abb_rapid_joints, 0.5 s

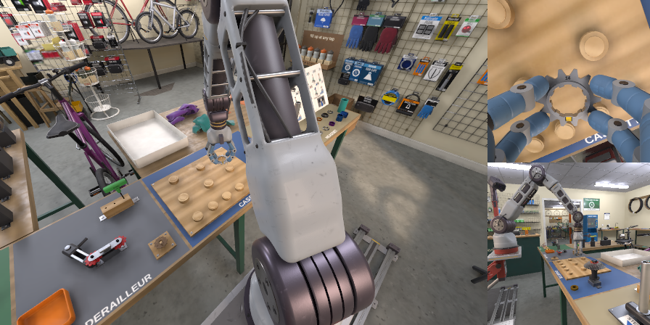R joints 25 37 107 0 36 94, 713 -225 118, 0 0 -100, -48 -88 0, 35, tips 19 -24 146, 18 27 147, -18 26 147, -18 -27 147. Torso joints 515. Base. Camera 212 132 631, 54 -52 -67, -70 -72 0
MoveAbsJ [24.6,36.8,107.0,-0.1,36.3,94.0], vmax, fine, tool0;
g_MoveTo 35.0;
Set_thumb [19.1,-24.4,146.4];
Set_index [18.4,26.6,146.7];
Set_middle [-18.4,25.9,146.9];
Set_ring [-18.4,-26.7,147.1];
Set_torso [514.6];
Set_base [0.0,0.0,0.0];

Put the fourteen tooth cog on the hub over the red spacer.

MoveAbsJ [34.7,38.0,96.9,0.0,45.2,70.9], vmax, fine, tool0;
g_MoveTo 20.5;
Set_thumb [18.5,-11.9,142.5];
Set_index [18.4,5.2,139.8];
Set_middle [-18.4,5.2,139.8];
Set_ring [-18.4,-5.7,140.2];
